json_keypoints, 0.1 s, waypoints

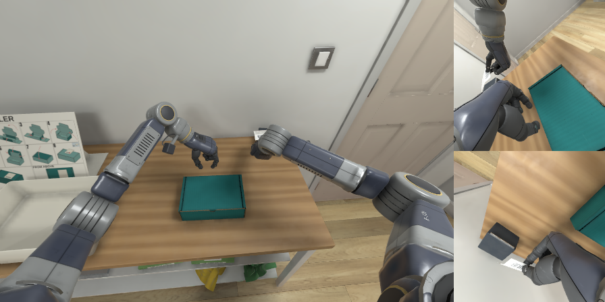R 653 -211 181, 97 -16 -18, -17 9 -98, 0, tips 15 40 124, 17 49 125, 6 45 62, -10 43 56, -22 42 51. L 567 18 151, 0 0 -100, 4 100 0, 16, tips 15 -25 125, 15 -68 125, 6 -44 74, -10 -40 66, -22 -39 60. Base. Camera 116 -9 653, 72 -7 -69, -10 -99 0
{"right": {"points": [537.0, -191.2, 203.2, 655.1, -211.8, 191.2, 651.7, -210.0, 171.6], "thumb": [14.7, 39.6, 123.9], "index": [17.2, 48.8, 124.9], "middle": [6.4, 45.3, 62.5], "ring": [-10.0, 43.1, 55.7], "little": [-22.0, 41.6, 50.7]}, "left": {"points": [566.6, 17.5, 270.7, 567.5, 35.5, 150.8, 566.0, -0.1, 150.7], "thumb": [15.0, -25.1, 124.8], "index": [15.4, -67.6, 125.0], "middle": [6.3, -43.7, 74.1], "ring": [-9.9, -40.3, 66.0], "little": [-21.6, -39.0, 59.6]}, "base": [0.0, 0.0, 0.000]}

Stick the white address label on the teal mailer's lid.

{"right": {"points": [501.8, -154.7, 196.7, 619.9, -174.9, 184.7, 616.5, -173.1, 165.1], "thumb": [18.5, 59.9, 115.1], "index": [20.8, 29.0, 115.2], "middle": [6.5, 44.5, 63.3], "ring": [-10.3, 42.5, 55.9], "little": [-21.6, 41.6, 50.6]}, "left": {"points": [566.4, 17.3, 270.3, 568.0, 35.1, 150.3, 566.1, -0.4, 150.3], "thumb": [15.6, -25.2, 124.5], "index": [15.2, -68.0, 125.0], "middle": [6.2, -43.9, 73.2], "ring": [-9.8, -40.4, 65.2], "little": [-21.5, -39.0, 59.6]}, "base": [0.0, 0.2, 0.000]}
